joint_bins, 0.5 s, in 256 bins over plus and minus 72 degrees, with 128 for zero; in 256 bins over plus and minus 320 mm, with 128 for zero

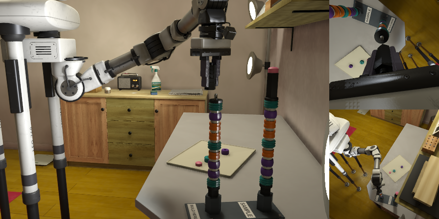R joints -7 112 77 71 72 109 -17, 714 -301 390, -1 0 -100, -80 -60 0, 27. Torso joints 672. Base. Camera 583 -1172 499, 0 98 -21, 100 -1 -1

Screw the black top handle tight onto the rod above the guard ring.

135 127 131 119 131 127 132 1 128 128 128 128
